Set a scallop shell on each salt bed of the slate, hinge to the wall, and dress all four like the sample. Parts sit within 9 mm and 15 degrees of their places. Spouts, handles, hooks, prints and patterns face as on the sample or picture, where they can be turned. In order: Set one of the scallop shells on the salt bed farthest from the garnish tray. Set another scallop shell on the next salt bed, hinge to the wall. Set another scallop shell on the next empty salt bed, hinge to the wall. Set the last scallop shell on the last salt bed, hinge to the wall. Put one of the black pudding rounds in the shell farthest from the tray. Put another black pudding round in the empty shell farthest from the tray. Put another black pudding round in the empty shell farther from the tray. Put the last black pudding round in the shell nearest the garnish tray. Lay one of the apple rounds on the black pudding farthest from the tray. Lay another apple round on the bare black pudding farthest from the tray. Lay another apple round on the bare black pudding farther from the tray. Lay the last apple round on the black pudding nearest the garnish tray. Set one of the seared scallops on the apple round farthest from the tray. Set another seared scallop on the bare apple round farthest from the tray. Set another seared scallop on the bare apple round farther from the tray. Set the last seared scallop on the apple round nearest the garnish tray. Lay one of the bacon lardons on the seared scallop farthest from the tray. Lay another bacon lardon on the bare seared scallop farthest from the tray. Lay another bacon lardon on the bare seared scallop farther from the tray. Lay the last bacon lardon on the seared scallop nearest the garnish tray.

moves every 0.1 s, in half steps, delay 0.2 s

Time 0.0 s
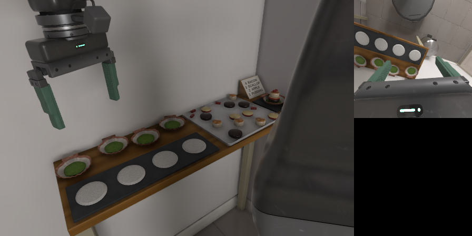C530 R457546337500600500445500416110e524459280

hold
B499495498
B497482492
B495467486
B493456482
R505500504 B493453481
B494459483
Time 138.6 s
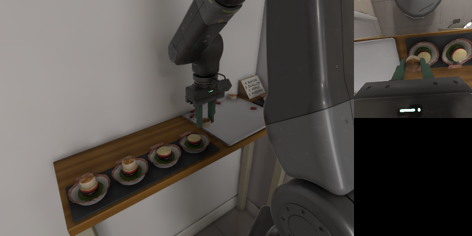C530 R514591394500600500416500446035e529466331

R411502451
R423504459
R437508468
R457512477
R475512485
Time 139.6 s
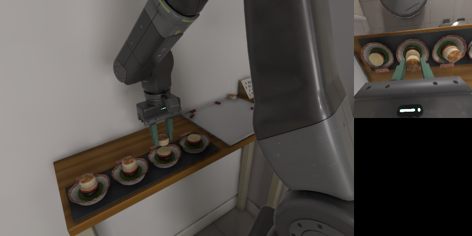C530 R484594379500600500416500446035e517467325

R501512498
R502524501
R502528501
R503524499
R501516498
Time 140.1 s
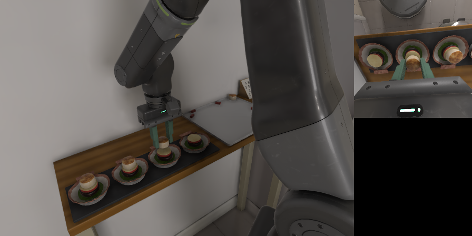C530 R484596379500600500416500446035e515468327

R501508498502500501512
hold
R501500498500500500500
hold
hold
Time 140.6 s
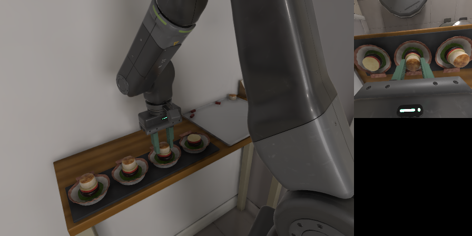C530 R484601379500600500416500446035e513470329

hold
R503496499
R501486498
R504474501
R515466518
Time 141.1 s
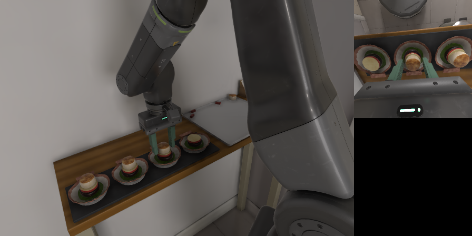C530 R484601379500600500416500446047e513470329

R532466538500500500466
R547476560502500501500
R556486578504500501500
R561494584505500504500
R561498584507500504500
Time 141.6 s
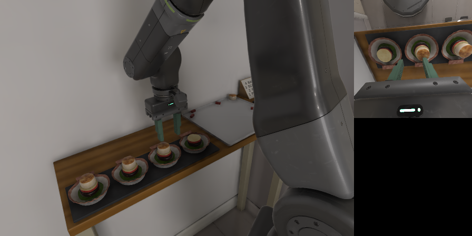C530 R490593387499600500416500446047e519468329

R563498582508500503500
R563498582508500503500
R561500582508500503500
R561498584508500503500
R561498584507500504500
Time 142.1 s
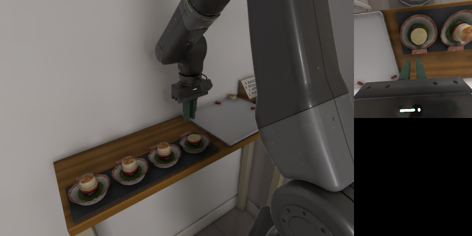C530 R507593410496600505416499446013e525471341

R561498582507500504500
R561498582508500503500
R559498581508500503500
R559498581507500504500
R559498581507500504500
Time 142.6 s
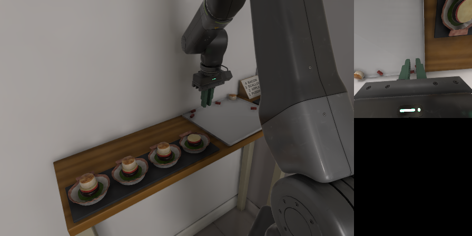C530 R524593434492599511416499446013e532477354

R561498582508500503500
R561498582508500503500
R561498582508500503500
R561498582507500504500
R559504581507500504500
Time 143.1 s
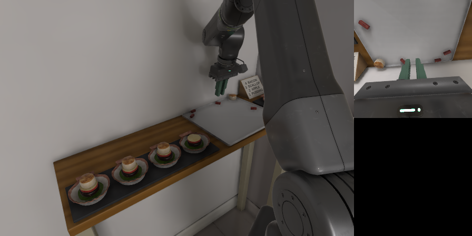C530 R540593457489598517416499446013e539486368

R558510579507500504500
R547520567508500503500
R536526550508502503500
R520528528508502503500
R511522510506500502500
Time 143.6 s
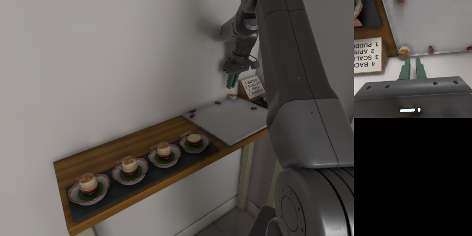C530 R556596479485596522416499446013e548501382

R502510501504500501500
hold
R499500497
hold
hold
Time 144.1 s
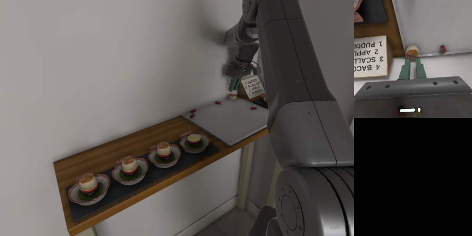C530 R559601483484595526416500446013e550505385

hold
R501508496
R501518496
R501520496
R501516496
R501508498
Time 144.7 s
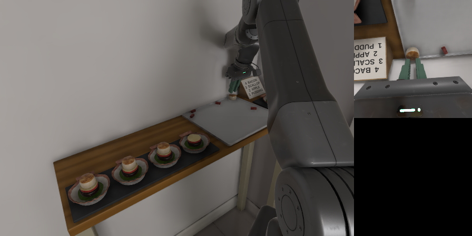C530 R559603483484595526416500446013e550506386

R501504498
hold
hold
R496498492
R494498485
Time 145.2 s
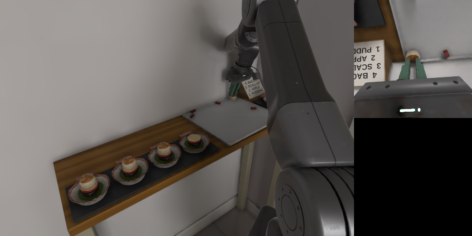C530 R559606483484595526416500446013e550507386

R490498480
R489498475
R489498477
R492498480
hold
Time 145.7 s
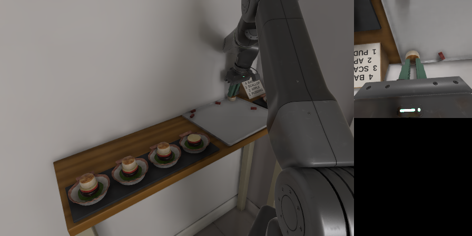C530 R557606479484595526416500446013e549504384

R500496494
R501486496
R501476498500500500536
R500474500494500498500
R499478497487500494500
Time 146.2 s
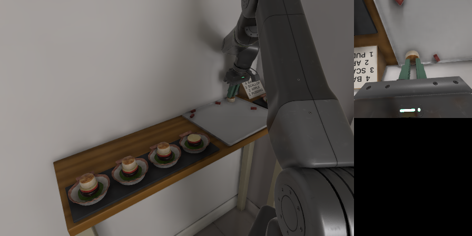C530 R556605477484595526416500446013e549502383

R499486497
R501494498497500497500
R501498498
hold
hold
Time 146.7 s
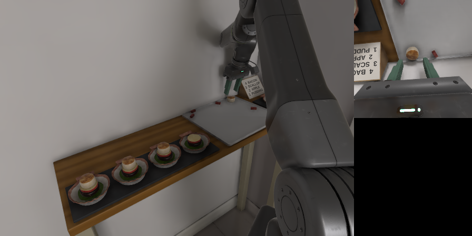C530 R556601477487597520416500446049e548502383

hold
R501514498
R501528498
R501534498
R501530498
R499522497
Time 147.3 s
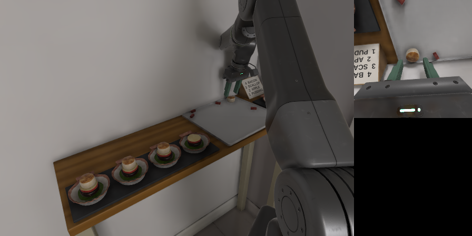C530 R556603477487597520416500446049e547504384

R499512497
hold
R501498498
R501496498502500501486
hold
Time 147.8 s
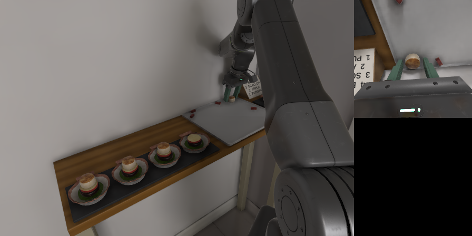C530 R556610477487597520416500446049e547507386

R501498498500500500500
hold
R501496498
R501486496
R499470496
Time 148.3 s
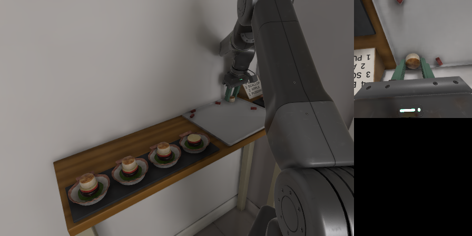C530 R556609477487597520416500446035e547506386

R496450492
R492436485
R487444475
R490472480
hold
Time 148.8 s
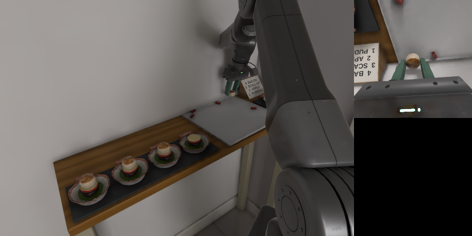C530 R555600476487597520416500446035e547501382

hold
R501498498
hold
R499492496
R501482496
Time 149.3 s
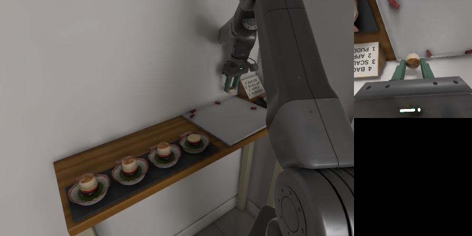C530 R554597474487597520416500446035e546498380

R497474491
R486472472
R470476450
R460484430
R452492416
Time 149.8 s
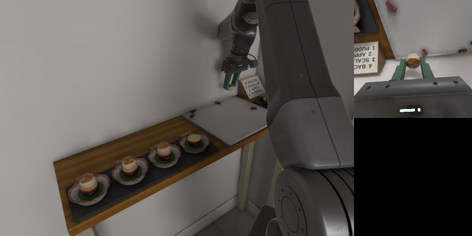C530 R551592470487597520416500446035e546495377

R452496412
R449498413
R451498414
R452498412
R452498412
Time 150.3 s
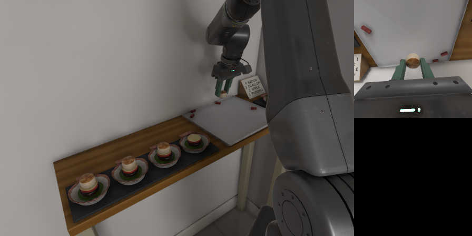C530 R538591448487597521416500446035e540481362

R449498413
R449498413
R452498412
R451498414
R451498414
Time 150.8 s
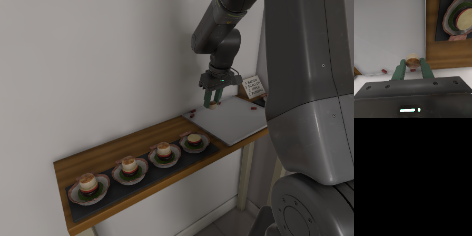C530 R525590425487597521416500446035e535471346

R449500413
R452502416
R459506427
R469508443
R479510463
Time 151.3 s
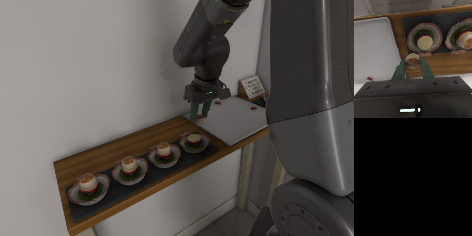C530 R511591402487597521416500446035e531465330

R488512479
R495506490
hold
hold
hold
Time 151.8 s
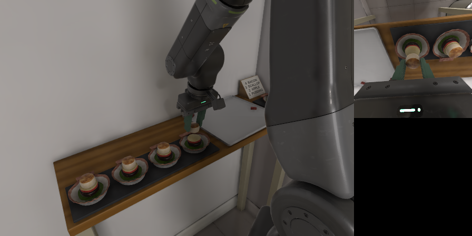C530 R507593395487597520416500446035e530464326

hold
hold
R502500501
hold
hold
R501500498
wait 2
R501512498
R501526498
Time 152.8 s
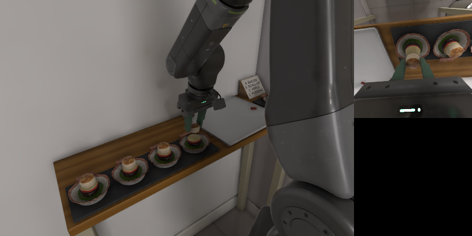C530 R507594395487597520416500446035e530465327

R498528499
R498522499
R501516498
R501508498500500500512
R501502498
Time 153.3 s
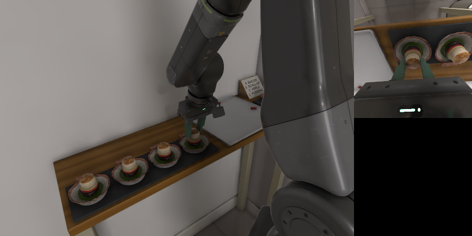C530 R507600395487597520416500446035e527466331

hold
R501500498
R501498498
R501486498
R504474501
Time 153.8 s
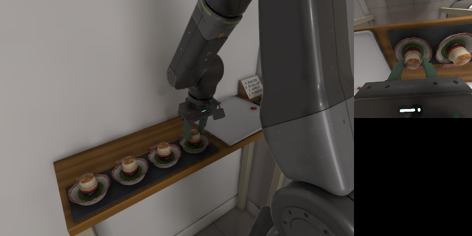C530 R507600395487597520416500446047e526467332

R518468515
R538468532500500500489
R558478547499506497500
R571486560497514497500
R576494563495522496500
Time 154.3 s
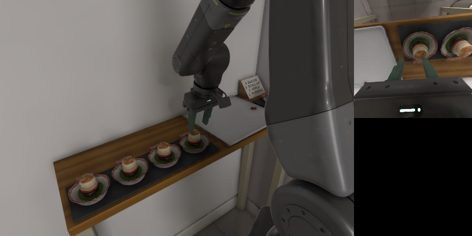C530 R513594400487597520415500447047e530465330

R578498564495526496500
R576500562495526496500
R576500562493526496500
R576500562492526497500
R576498562492526497500
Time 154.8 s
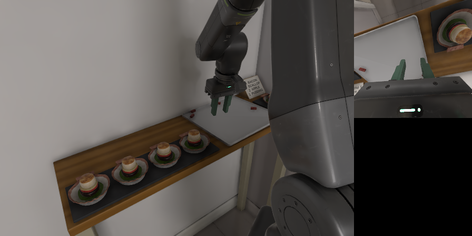C530 R534593417494598517406500466036e536469341

R576498562492526497500
R574498561494526498500
R575500559494526498500
R575500559494526498500
R574506561494526500500
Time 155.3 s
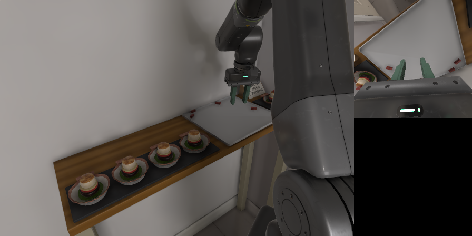C530 R555593435498599510401499490036e543476355

R571512560494526500500
R560522548492524499500
R544530534494524500500
R525530519496522501500
R509524505496518501500
